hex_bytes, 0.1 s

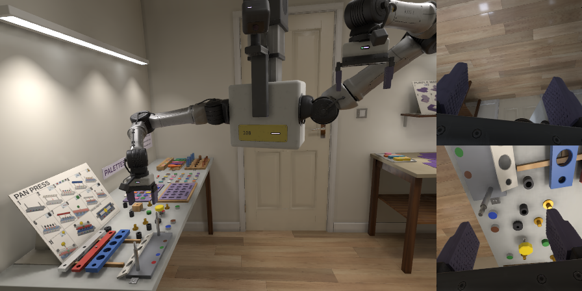R -318 384 905, 2 100 0, -100 3 9, 85. L 365 -14 631, 0 100 0, -90 0 44, 94. Base. Camera 1333, -1 19 98, 100 5 0

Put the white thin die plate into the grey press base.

8CE8168898697FA8007A7800800800800800800000800800800
